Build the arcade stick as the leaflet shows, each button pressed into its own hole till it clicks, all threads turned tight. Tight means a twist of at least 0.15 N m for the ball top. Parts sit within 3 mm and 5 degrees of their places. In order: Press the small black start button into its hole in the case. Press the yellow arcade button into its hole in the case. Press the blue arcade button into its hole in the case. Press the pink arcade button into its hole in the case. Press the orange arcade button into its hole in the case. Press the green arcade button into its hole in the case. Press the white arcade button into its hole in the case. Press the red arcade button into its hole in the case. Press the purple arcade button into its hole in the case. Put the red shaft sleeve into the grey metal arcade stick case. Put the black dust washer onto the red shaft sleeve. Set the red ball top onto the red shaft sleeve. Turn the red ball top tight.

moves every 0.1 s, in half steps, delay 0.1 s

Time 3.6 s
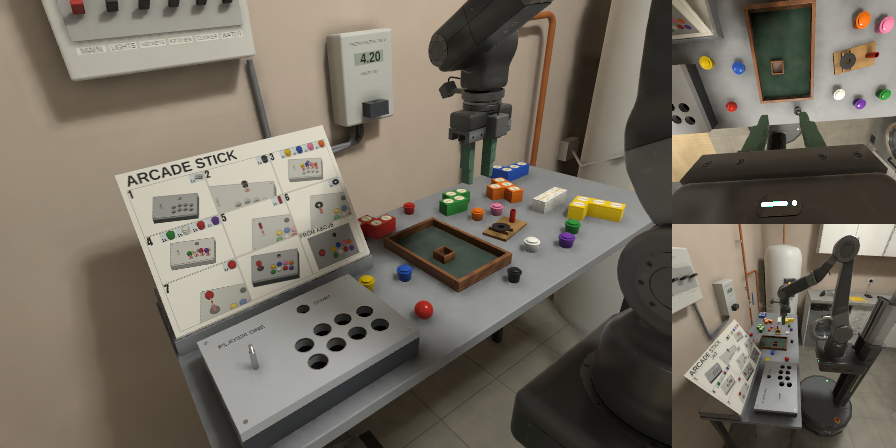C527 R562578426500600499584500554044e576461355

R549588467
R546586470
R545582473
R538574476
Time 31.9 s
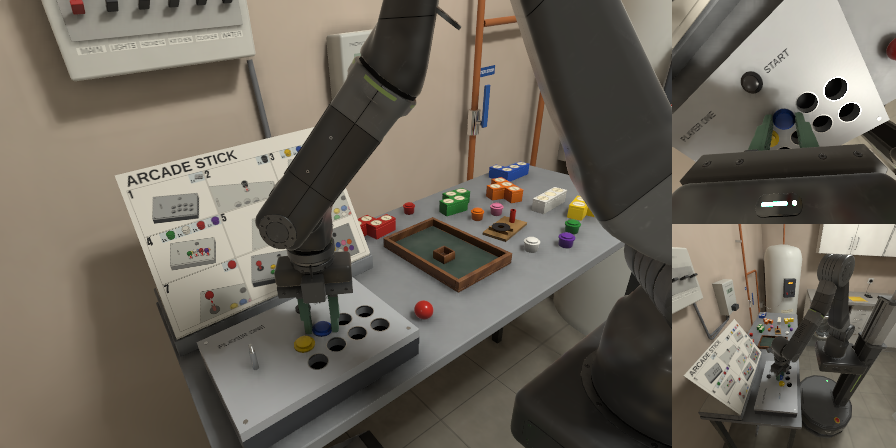C527 R484613374500600500600500500032e526477346

R503494501
hold
R502494499
hold
hold
R502500499
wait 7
R502500499500500500511
hold
hold
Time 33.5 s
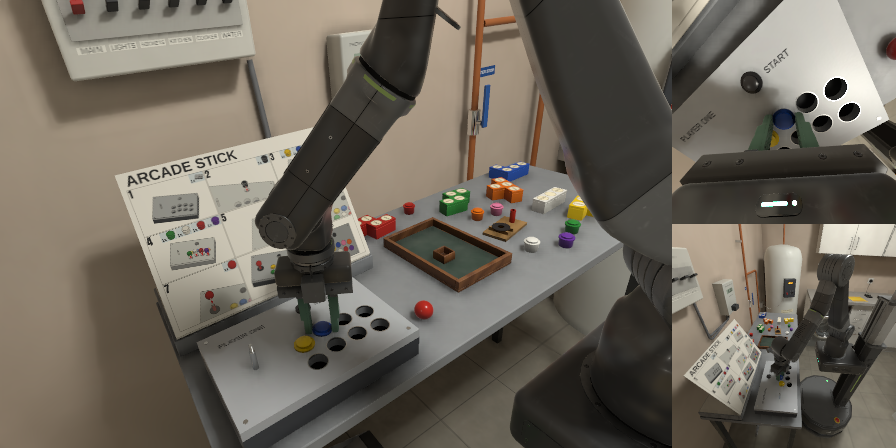C527 R484613374500600500600500500032e527477346

hold
hold
hold
R505498502
R509478507
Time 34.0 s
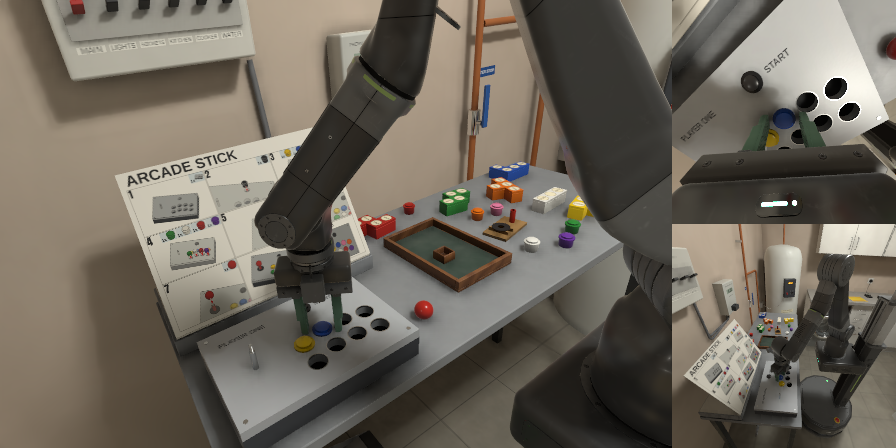C527 R484613374500600500600500500043e527477346

R518462517
R538464536
R557478557500502500500
R569490569500504500500
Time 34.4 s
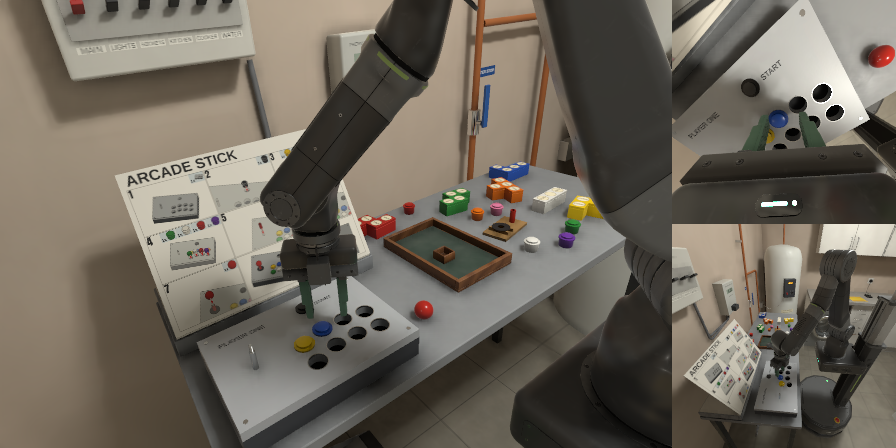C527 R488606378500600500600500500043e533473348

R573498574500506500500
R575502573502506499500
R576502575502508499500
R576504575500508500500
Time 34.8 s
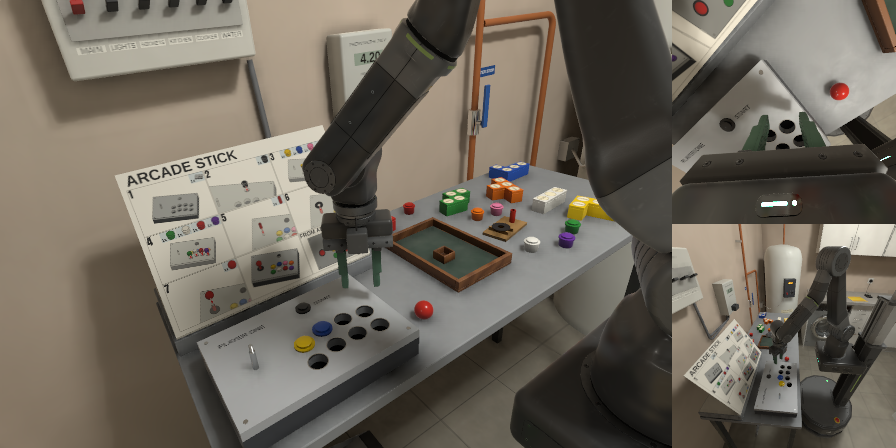C527 R504605394500600500600500496043e541471356

R576504575500508500500
R576504575502508499500
R576504575502508499500
R575504573502506499500
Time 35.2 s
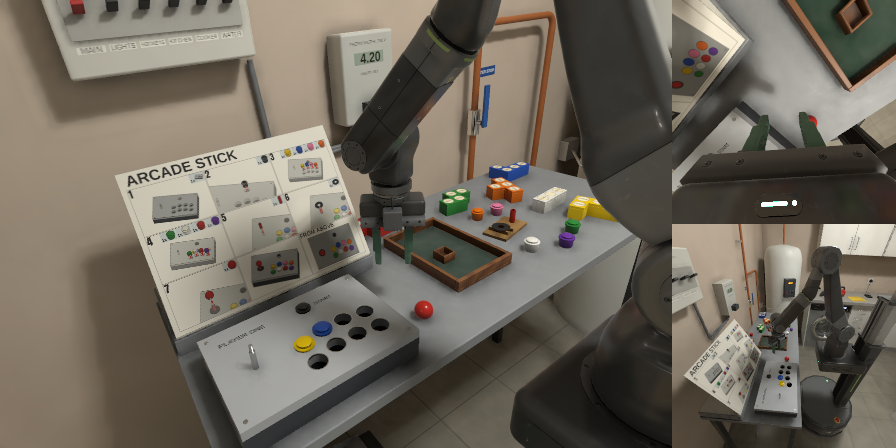C527 R520605410499600500599501490043e547471366

R573504574501506497500
R574504576501508497500
R574504576502508499500
R574502576502508499500
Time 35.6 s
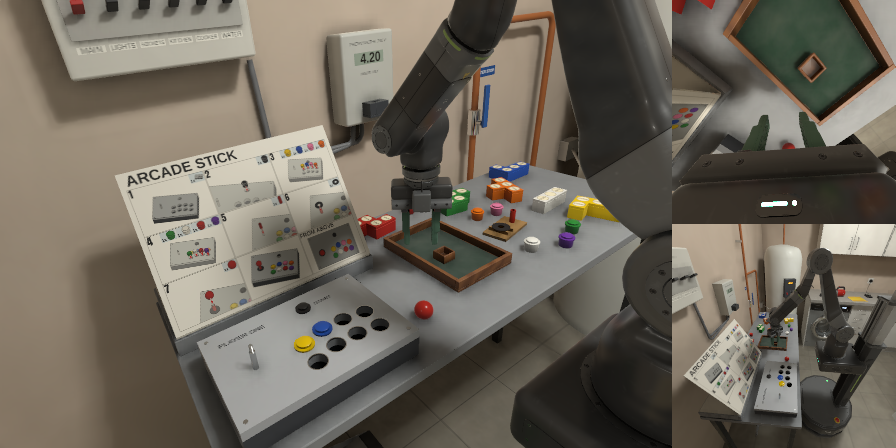C527 R536606427500600500599500484043e554473376

R575504573500508500500
R575504573500506500500
R573504574502506499500
R573504574502508499500
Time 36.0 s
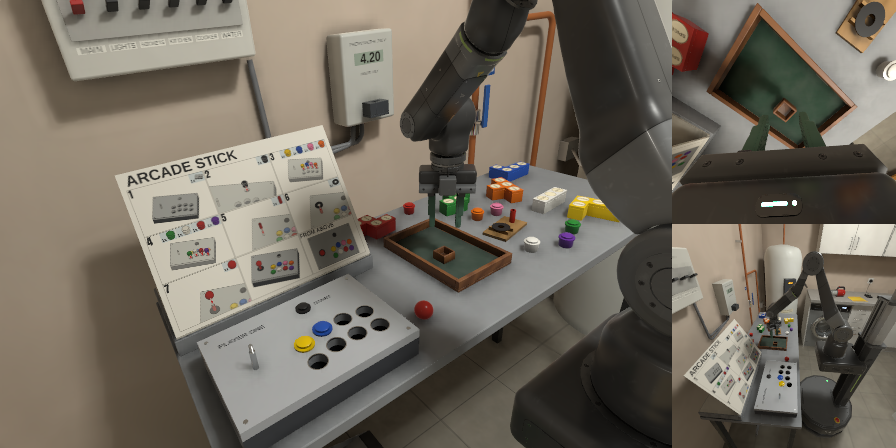C527 R552607443499600499598501479043e561476386

R575504573501508497500
R575502573501508497500
R573502574500508500500
R573504574500508500500
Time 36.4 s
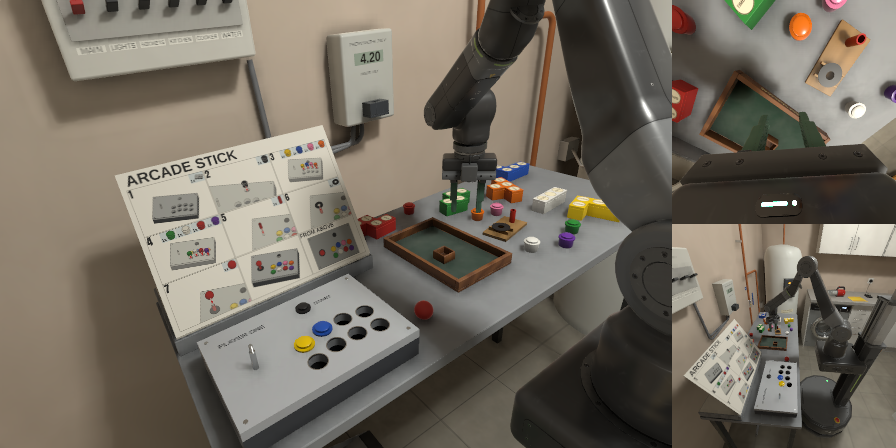C527 R568607460500600500596500473043e569482397

R572504572502508499500
R569504569502506499500
R565506564502506499500
R557510557502508499500
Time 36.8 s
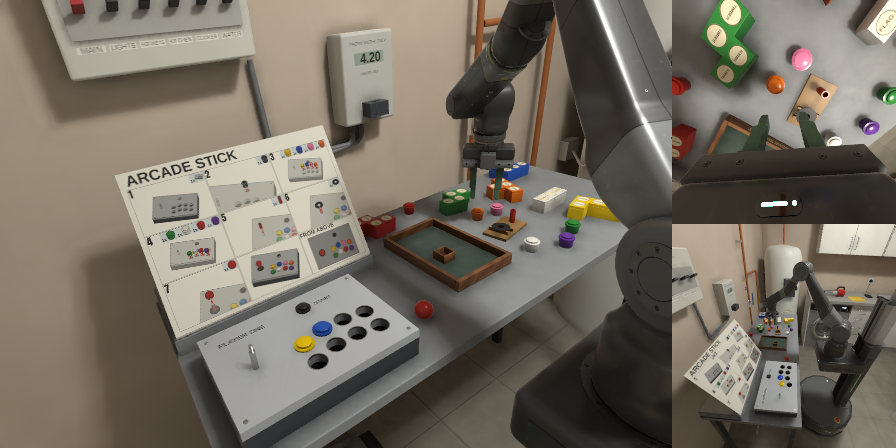C527 R584608476500600500595500468043e577489407

R550514549500506500500
R537520539500504500500
R528524527
R513526512
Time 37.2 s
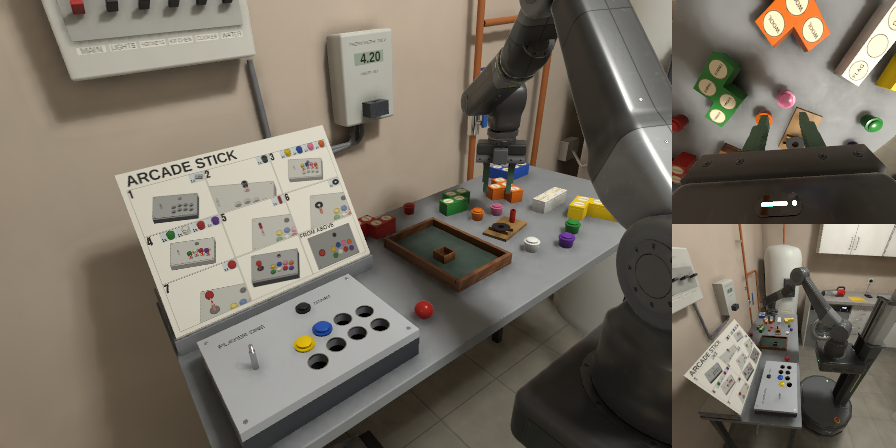C527 R595611488499600499593500464043e583497415

R505524502
R499514498502500499500
hold
hold
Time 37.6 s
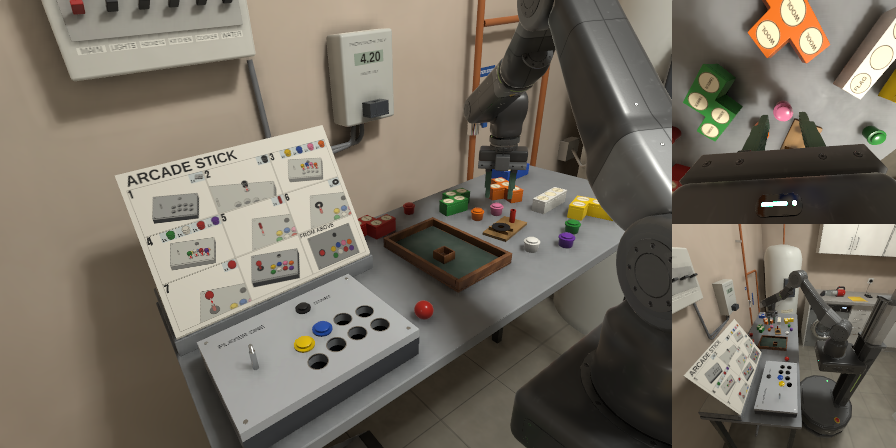C527 R597615490500600500593500464043e584501418

hold
R499500498
hold
R498500496
hold
R497498497
hold
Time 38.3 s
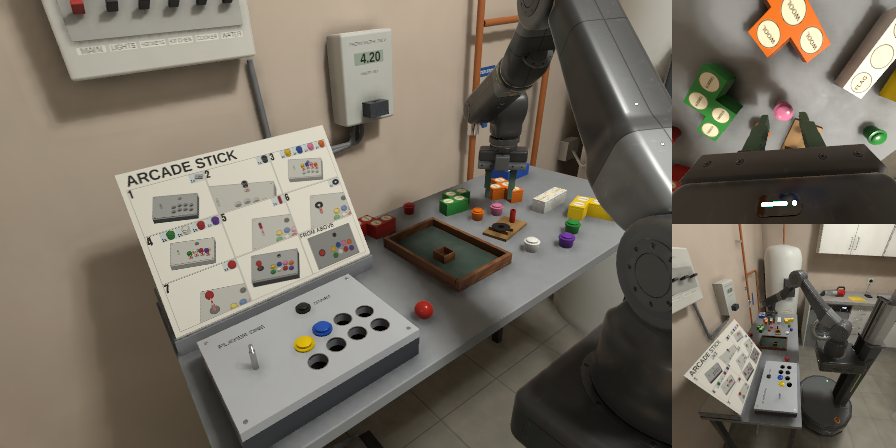C527 R597615490500600500593500464043e584500417

hold
R501504497
R499514498
R498524496
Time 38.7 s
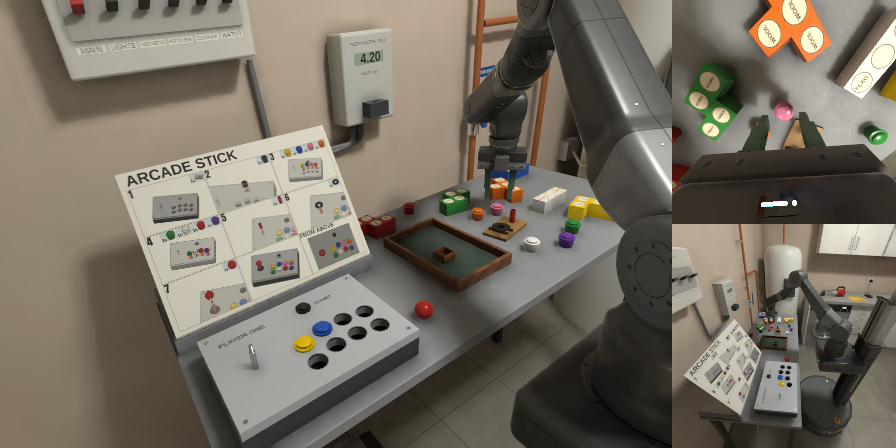C527 R597616490500600500593500464043e584500417

R498526496
R499524498
R499518498
R499512498
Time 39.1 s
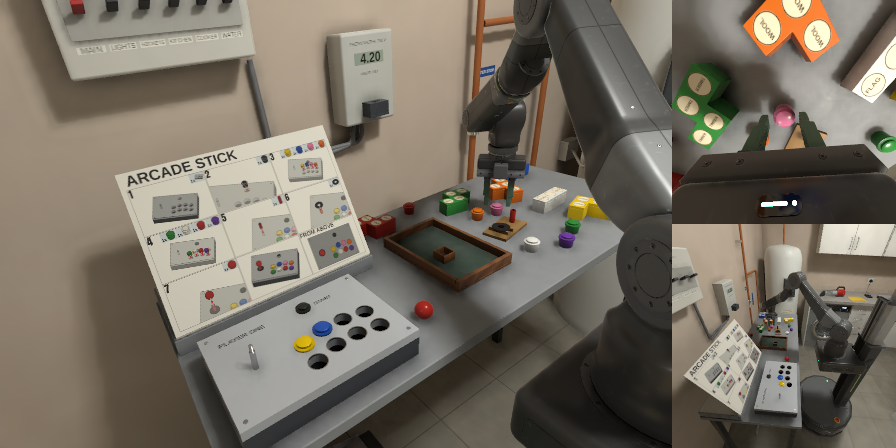C527 R597621490500600500593500464043e583503419

hold
R499504498
hold
hold
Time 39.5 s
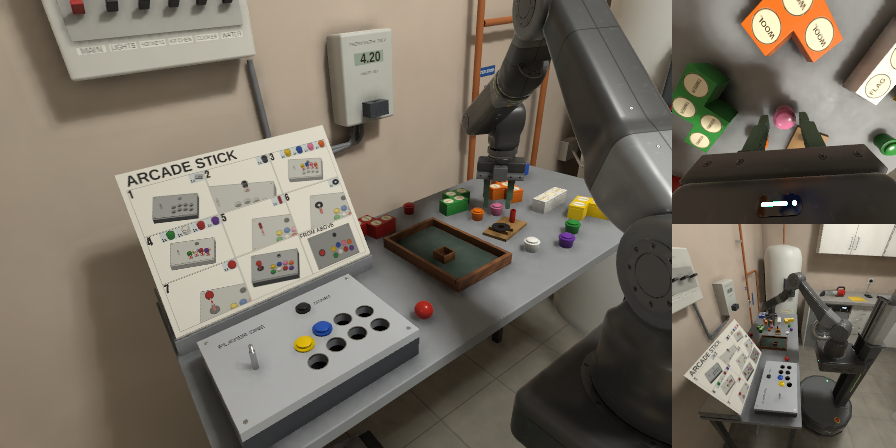C527 R597622490500600500593500464043e583504420

hold
R501500497500500500460
R501500497500500500460
R498500496500500500460
R498500496
R499500498500500500465
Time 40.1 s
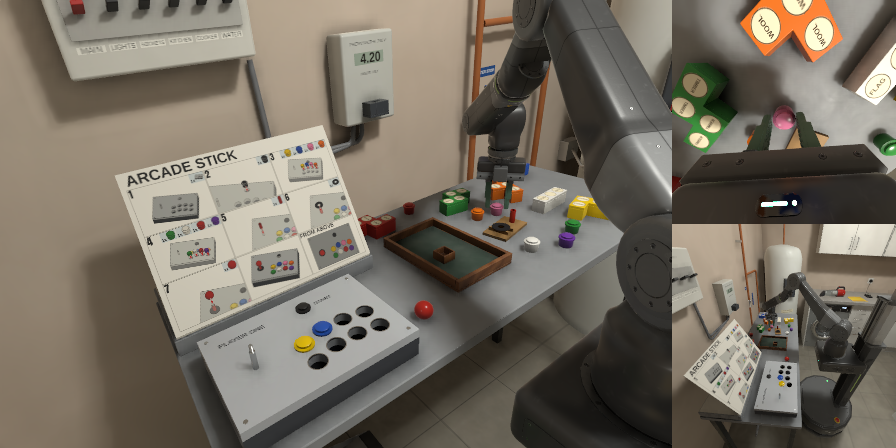C527 R597622489500600500593500464032e583504420

hold
R499488498
R499466498
R494442490
R482426477
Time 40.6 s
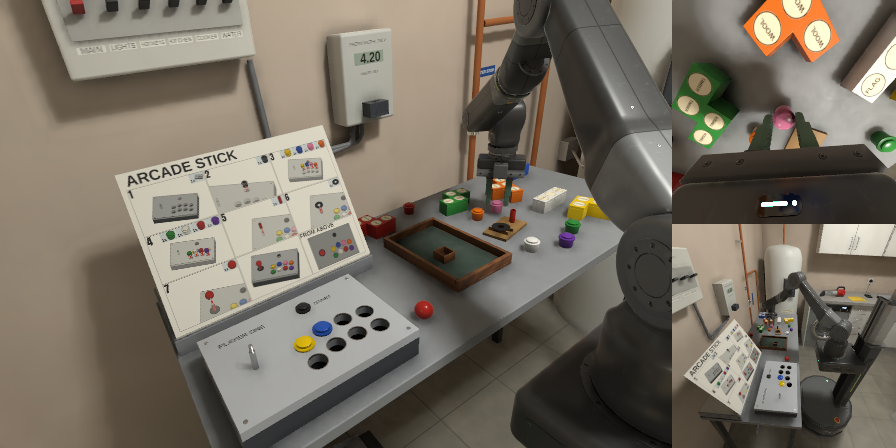C527 R597620490500600500593500464032e583502419

R464430459
R444446441
R429466427
R424482419
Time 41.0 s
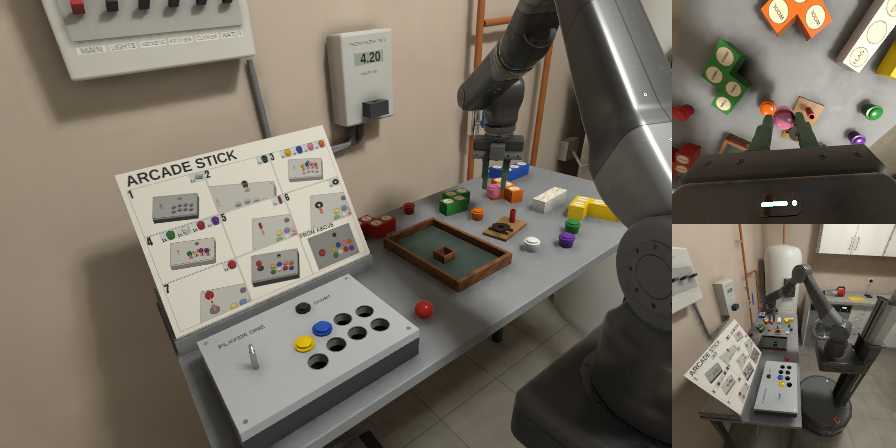C527 R589605481500600500593500464032e580490408

R423494417
R423498417
R423498417
R423498417
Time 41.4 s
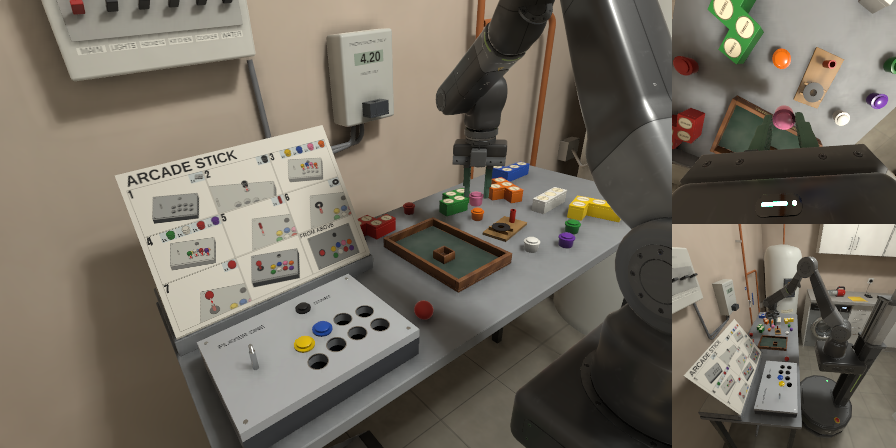C527 R572602464500600500593500464032e572481396

R425500416
R426500418
R424498419
R423498417
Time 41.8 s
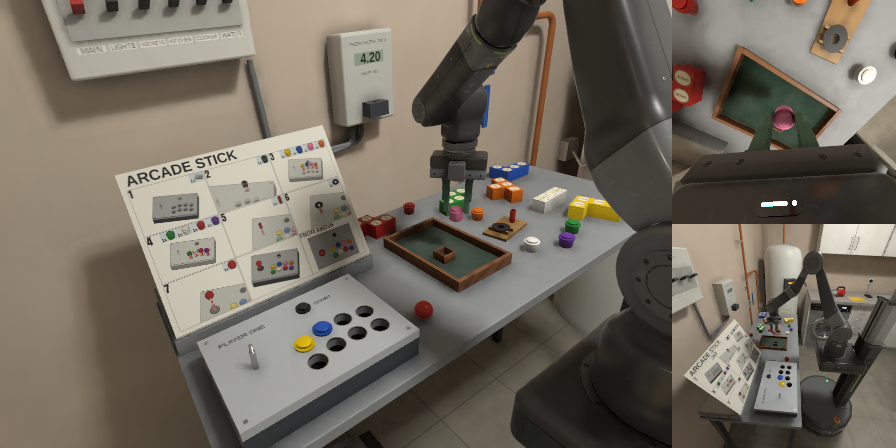C527 R556602446500600500593500464032e564475385

R423500417
R426500418
R426498418
R424498419
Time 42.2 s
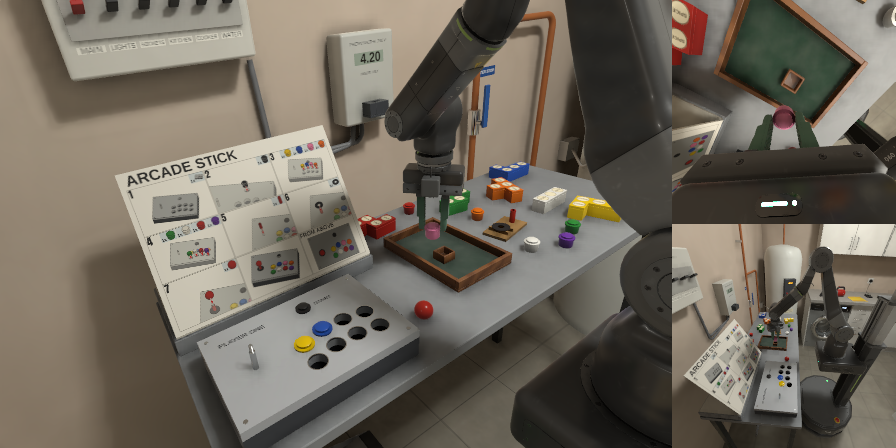C527 R539602428500600500593500464032e557471374

R424500419
R424500419
R424498419
R424498419
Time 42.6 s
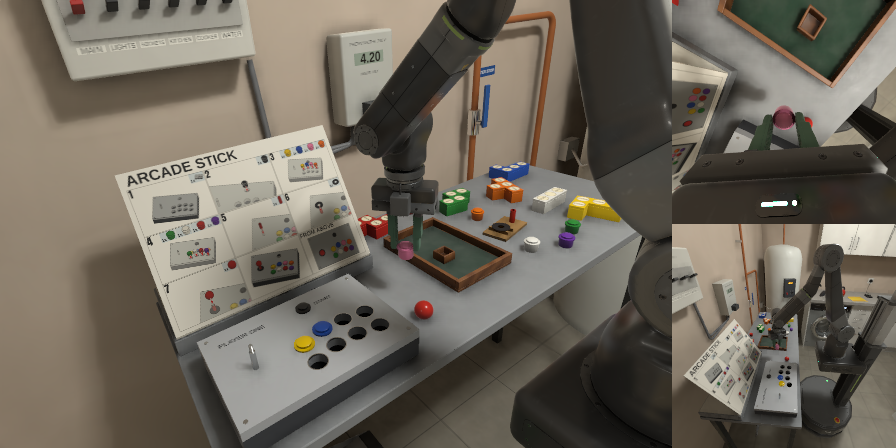C527 R522601411500600500593500464032e551469363

R426500420
R428500423
R433502430
R441504440
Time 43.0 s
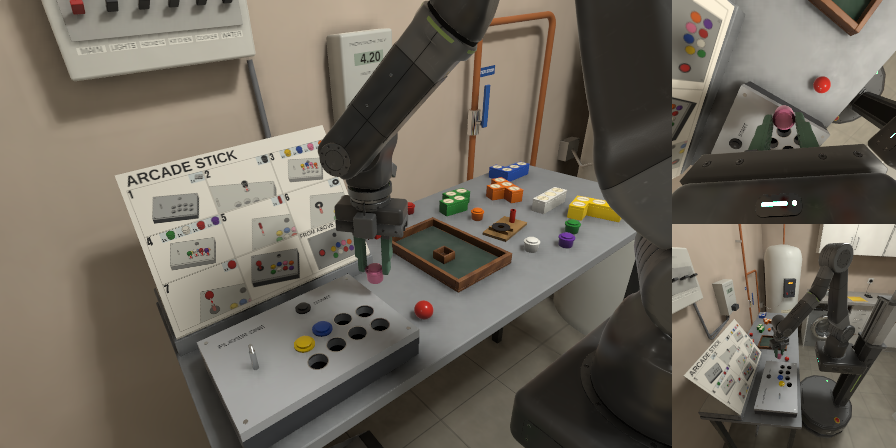C527 R506601393500600500593500464032e545469354

R451506449
R461510457
R472514468
R484520483
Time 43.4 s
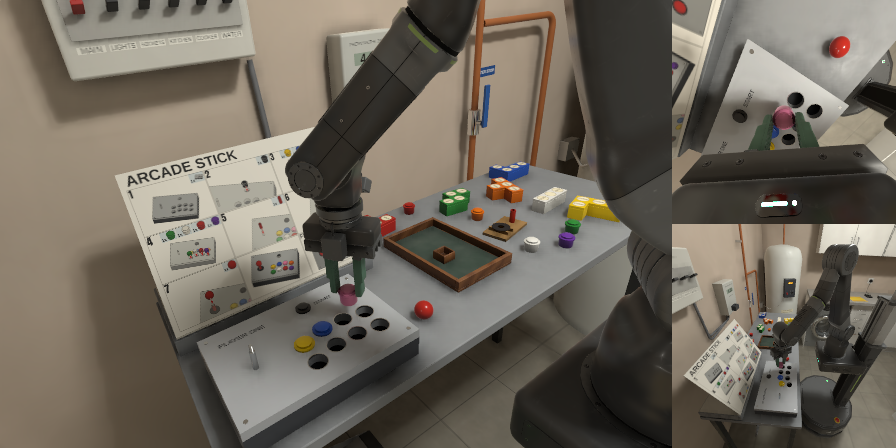C527 R495602381500600500593500464032e540470348

R494518491500500500500
R499508498
hold
hold
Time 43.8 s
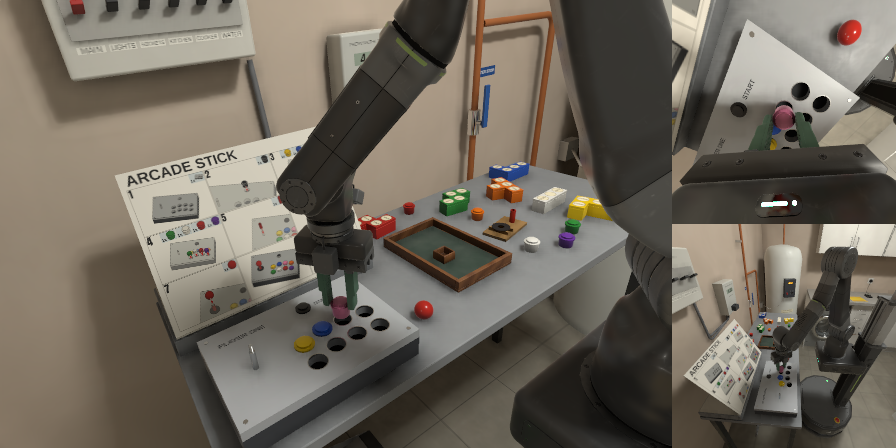C527 R492605379500600500593500464032e536472348

hold
R502502499
hold
R504504500
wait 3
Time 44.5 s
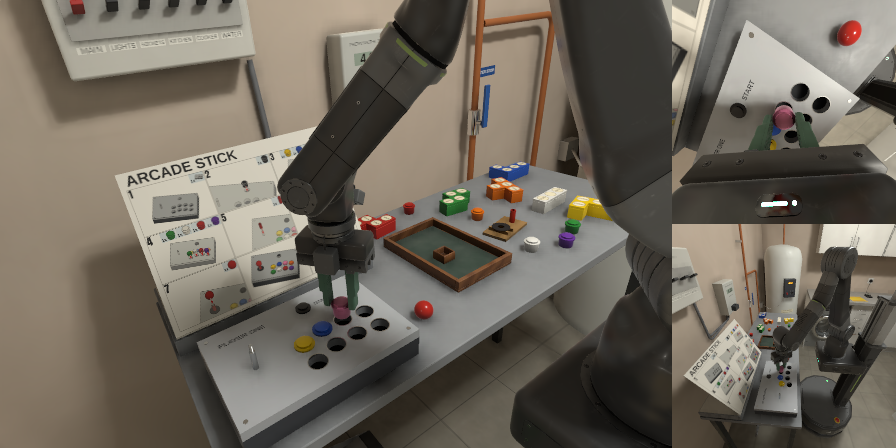C527 R493605379500600500593500464032e536472348

R503508501
R501516502
R500522500
R502522499
R502522499
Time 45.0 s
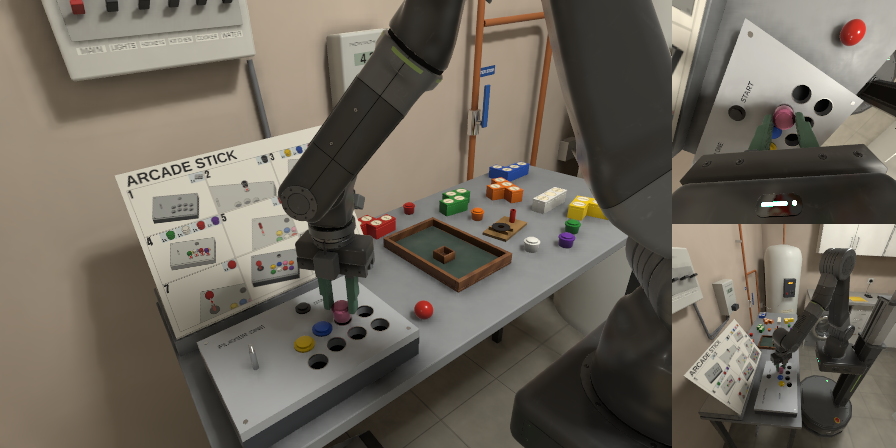C527 R492608379500600500593500464032e534473349

R502524499
R502522499
R502518499
R503514501
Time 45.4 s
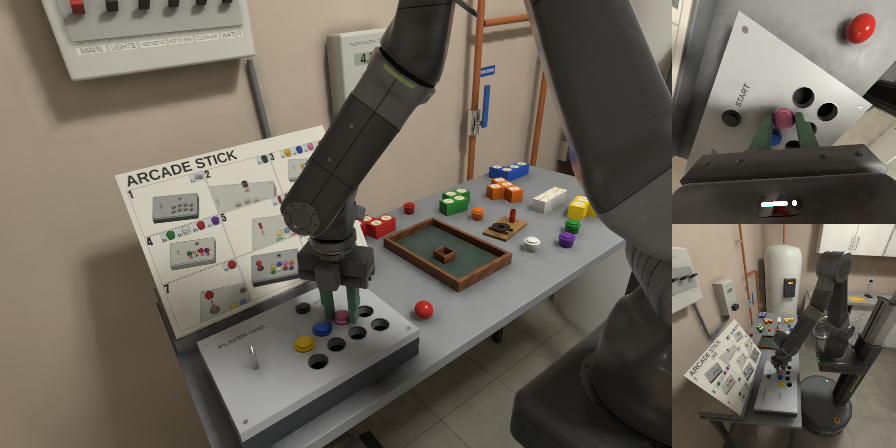C527 R493613379500600500593500464032e530475350

R502514499
R502506499
R502496499
hold
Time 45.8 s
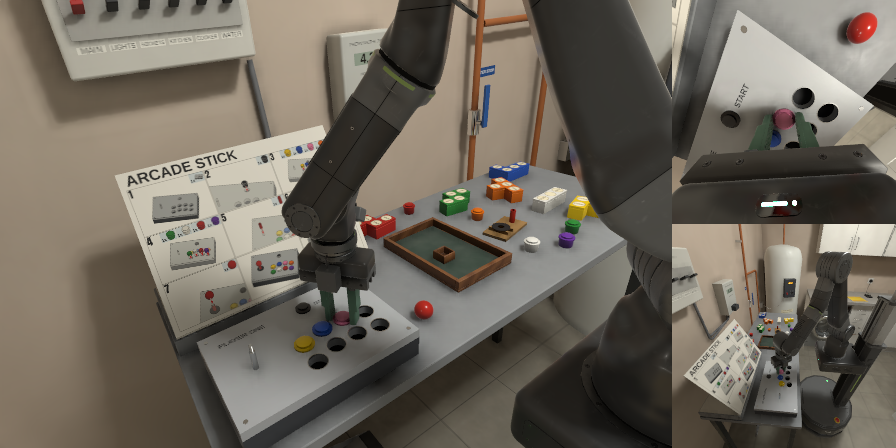C527 R493613379500600500593500464032e530476350

R502494499
hold
hold
R502500499
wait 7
R502500499500500500511
hold
hold
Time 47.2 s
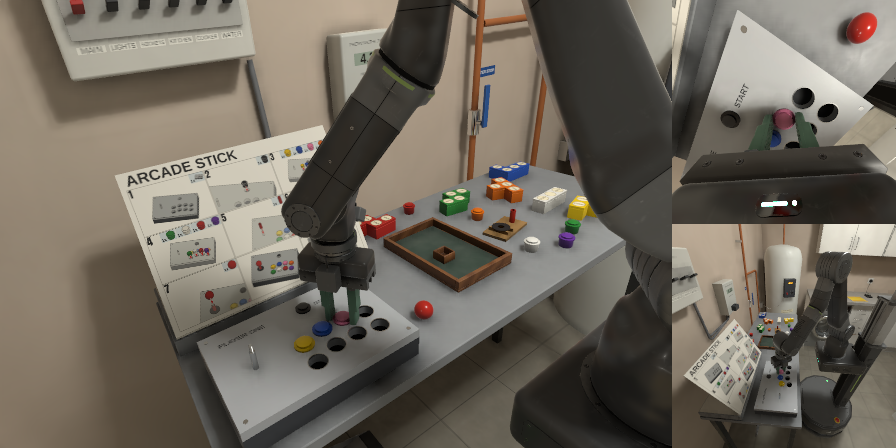C527 R493613379500600500593500464032e530476350

hold
R504498500
R509478507
R516462519
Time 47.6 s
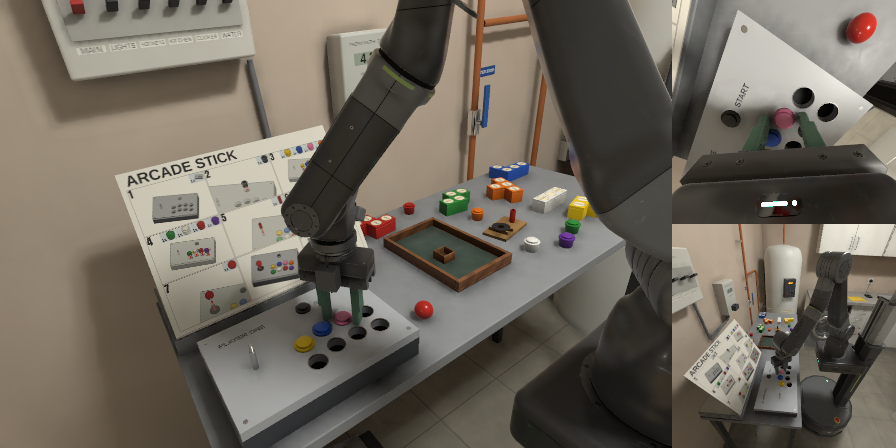C527 R493612379500600500593500464043e531475350

R534466540
R552480559
R566490572500502500500
R570498577
